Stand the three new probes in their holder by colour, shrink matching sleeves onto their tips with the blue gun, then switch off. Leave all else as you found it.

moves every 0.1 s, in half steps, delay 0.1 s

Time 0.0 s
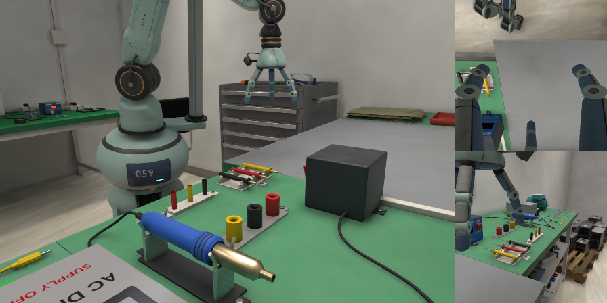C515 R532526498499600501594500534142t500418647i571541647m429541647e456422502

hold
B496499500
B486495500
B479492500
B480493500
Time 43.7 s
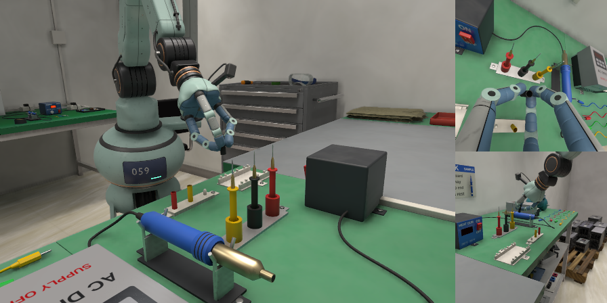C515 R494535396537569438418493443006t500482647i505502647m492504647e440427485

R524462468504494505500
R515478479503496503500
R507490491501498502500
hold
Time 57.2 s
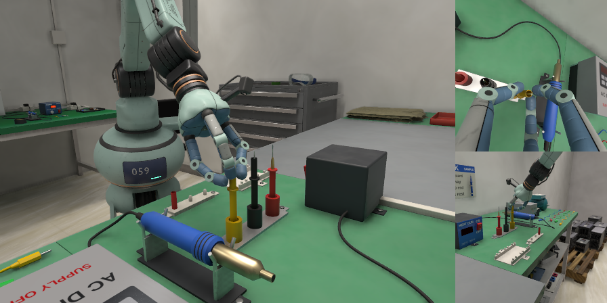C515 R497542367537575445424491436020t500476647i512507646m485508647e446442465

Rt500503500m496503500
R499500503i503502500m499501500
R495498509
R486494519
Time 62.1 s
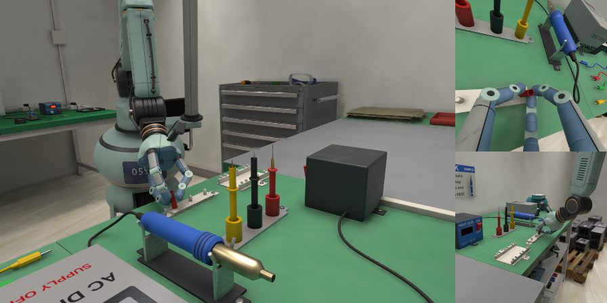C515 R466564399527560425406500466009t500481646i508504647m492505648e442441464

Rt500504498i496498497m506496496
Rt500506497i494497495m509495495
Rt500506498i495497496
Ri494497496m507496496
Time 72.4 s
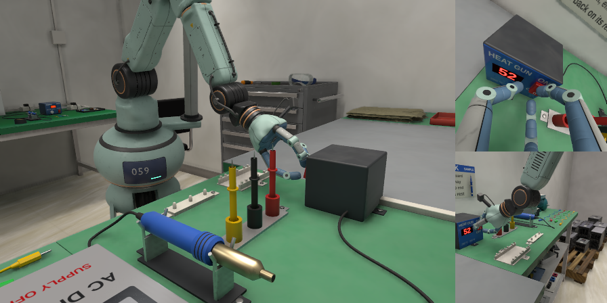C515 R537554412561555443432500427027t500476646i513511643m480512646e465445474

R477502518i520502506
R470502526i515503504
R469504524i498501499
R477502518i490499497
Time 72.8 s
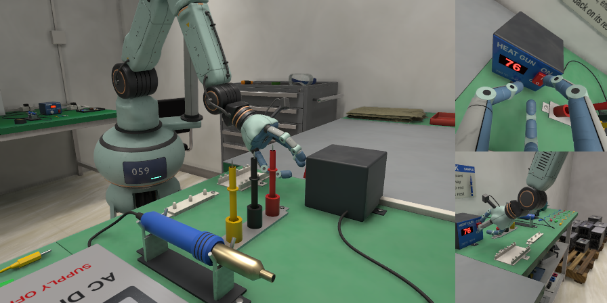C515 R532555416562555443432500426039t500476646i533513650m480512646e463443475

R491502508i489499497
Ri493499498
hold
hold
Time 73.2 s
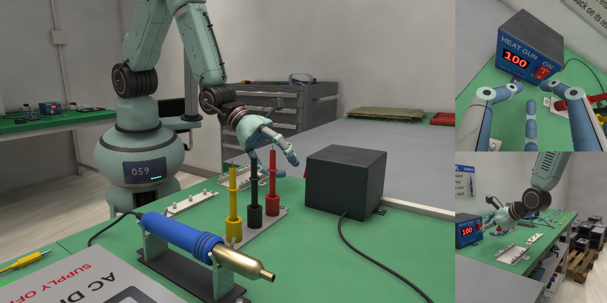C515 R530555418562555443432500426032t500476646i522512647m480512646e462442475

R489496494500502504500t500487500i510506499m489506500
R475494487499504509500t500479500i517510499m482510500
R453488472501508517500i516509500
R435484458502512525500t500490500
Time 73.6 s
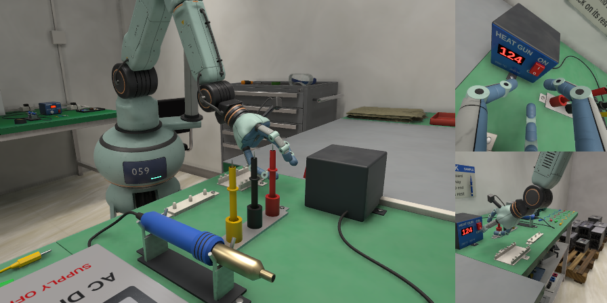C515 R526554416558558442431496428058t500462647i531518646m469518647e461440476

R422478448503514527500
R416476440505514526500
R418474435508512523500
R424472432510512519500
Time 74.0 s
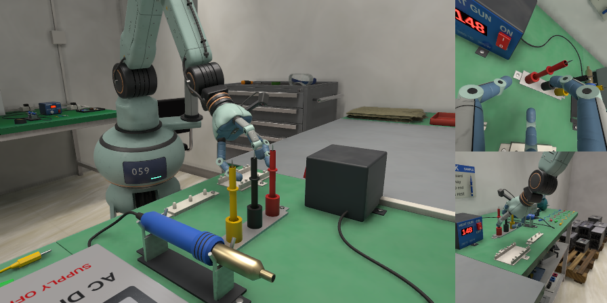C515 R509550404540569439426485434072t500456647i538522647m462522646e452435478

R432472431510510513500
R438474435510508509500
R441474432510506504500
R439472422509504501500
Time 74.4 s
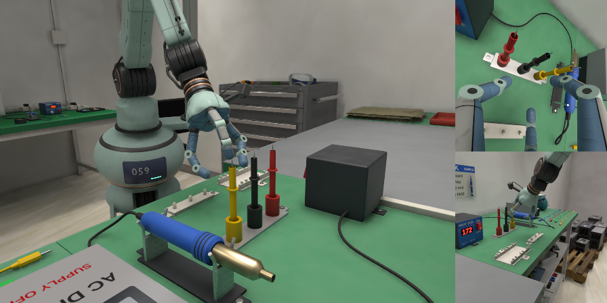C515 R494544390530577443424484438072t500456647i538522647m462522646e445432477

R438476415509500496500
R445482406508496492500
R458490401504492490500
R471498395502488484500
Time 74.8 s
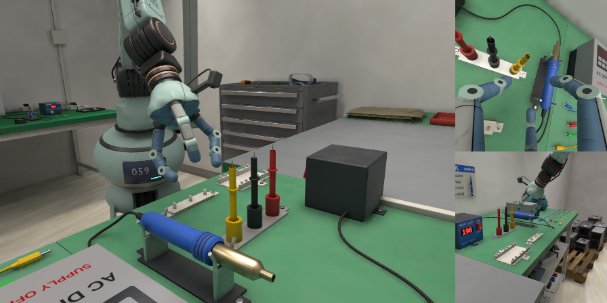C515 R482539371534579449424491436072t500456647i538522647m462522646e440435470

R482504397499484481500
R489508403494482481500
R494510420491484484500
R497508447491490489500
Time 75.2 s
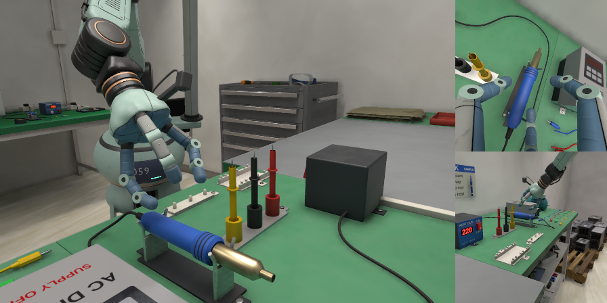C515 R478540349550573453432500427072t500456647i538522647m462522646e435449455

R501504471494494492500
hold
hold
R500500500
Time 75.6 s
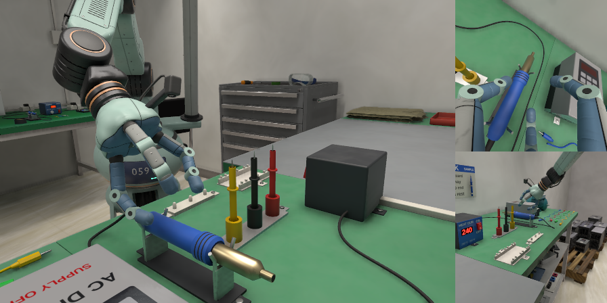C515 R478541344556569453435501424072t500456647i538522647m462522646e433456449

hold
R502506499
R504516498
R505532496
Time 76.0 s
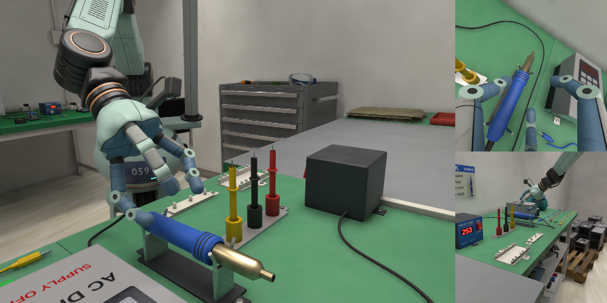C515 R478542344555568453435501424072t500456647i538522647m462522646e433456449

R508550492
R508558494
R506554498
R502542499
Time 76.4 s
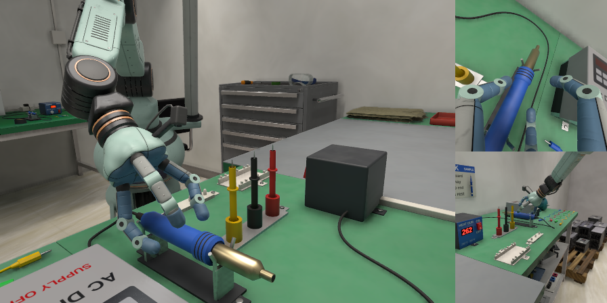C515 R480552343555569453435501424072t500456647i538522647m462522646e435462446

R499534498
R499522498
hold
hold
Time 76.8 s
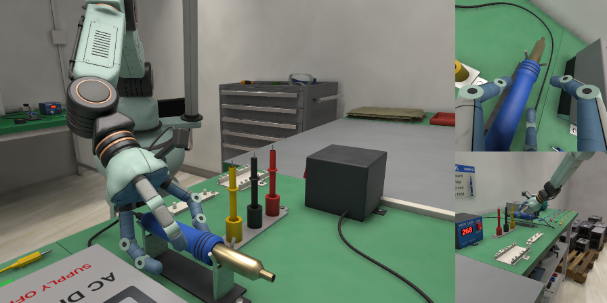C515 R480559342555568453435501424072t500456647i538522647m462522646e435466443

R501500502
hold
R500500500
Rt500505500i496498500m504498500
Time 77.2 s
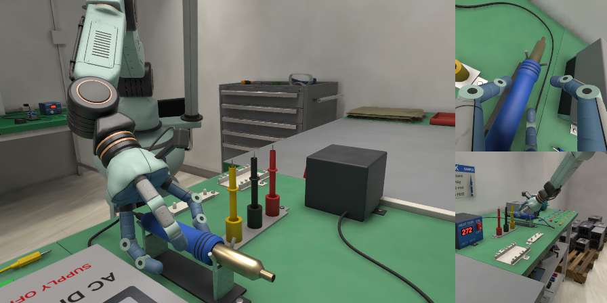C515 R480559343555568453435501424072t500456647i538522647m462522646e435466443

hold
Rt500505500i496498500m504498500
Rt500505500i496498500m504498500
Rt500505500i496498500m504498500
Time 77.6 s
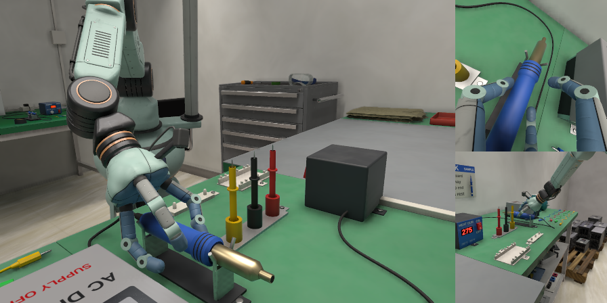C515 R480559343555568453435501424064t500460647i535520647m465520646e435466443

Rt500499500i495497500m504498500
Rt500499500i495497500m504498500
Ri495497500m504498500
Ri496497500m504498500
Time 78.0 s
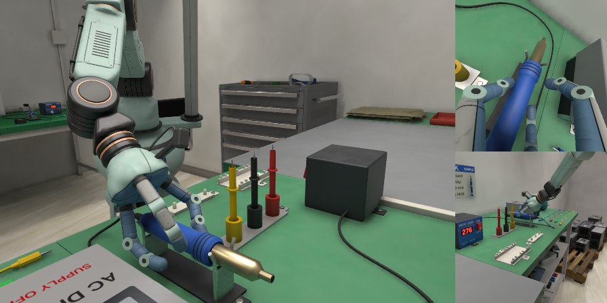C515 R480559343555568453435501424057t500460647i529517647m470518646e435466443

Ri496497500m504498500
Ri495498500m504498500
Ri495498500m504498500
Ri495498500m504498500
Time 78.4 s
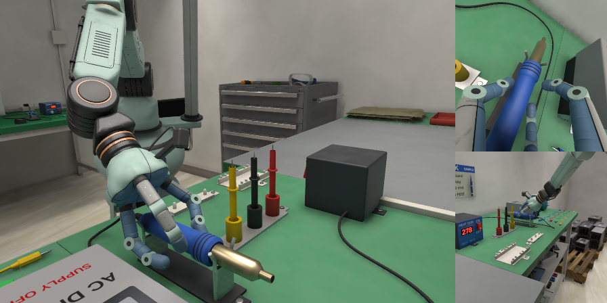C515 R480559343555568453435501424050t500460647i524514647m474515646e435466443

Ri496497500m504497500
Ri496497500m504497500
Ri496497500m504497500
Ri495497500m504498500
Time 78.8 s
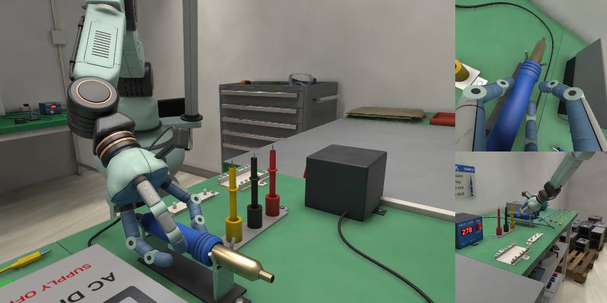C515 R480559343555568453435501424042t500460647i520511647m478512646e435466443

Ri495497500m504498500
Ri495497500m504498500
Ri495497500m504498500
Ri495497500m504498500
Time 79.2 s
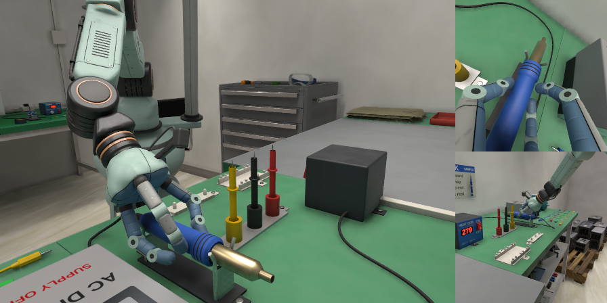C515 R480559343555568453435501424035t500460647i514508647m483510646e435466443

Ri495497500m504498500
Ri495497500m504497500
Ri495497500m504497500
Ri499500499m504497500
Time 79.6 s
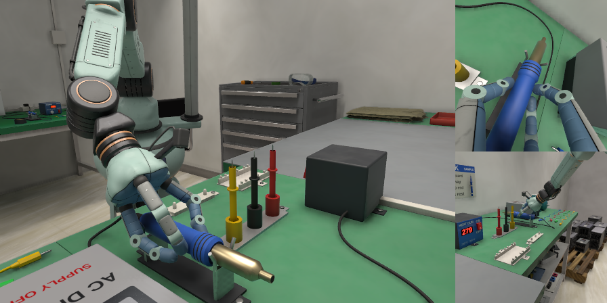C515 R480559343555568453435501424028t500460647i510505648m487508647e435466443

Rm504498500
Rm504498500
Rm505498500
Rm505497500
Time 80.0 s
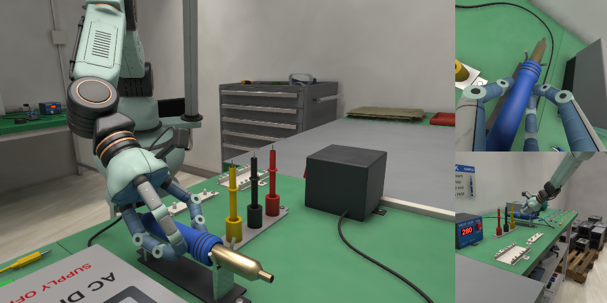C515 R480559343555568453435501424025t500460647i509506647m491505647e435466443

Rm503498500
Rt500511497i488493493m511493492
Rt500520494i479488485m519489484
Rt500514496i486491491m512493490
